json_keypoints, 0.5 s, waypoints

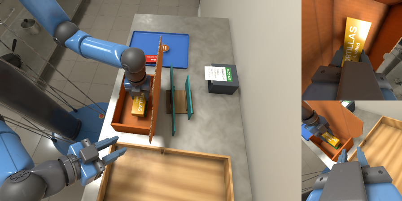R 488 -213 1036, 57 59 -57, 71 -70 -1, 32. L 503 25 918, 0 0 -100, -100 -3 0, 49. Base. Camera 617 -295 1511, -10 46 -88, 99 14 -4
{"right": {"points": [418.9, -283.4, 1104.7, 469.0, -194.7, 1036.0, 506.1, -231.4, 1035.7]}, "left": {"points": [503.2, 25.3, 1038.3, 468.7, 24.1, 918.3, 537.5, 26.4, 918.2]}, "base": [0.0, 0.0, 0.000]}

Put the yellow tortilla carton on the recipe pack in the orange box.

{"right": {"points": [419.0, -283.0, 1104.7, 469.0, -194.4, 1036.0, 506.2, -231.0, 1035.7]}, "left": {"points": [502.8, 24.8, 997.7, 461.4, 23.5, 877.5, 545.2, 27.2, 877.9]}, "base": [0.0, 0.1, 0.000]}
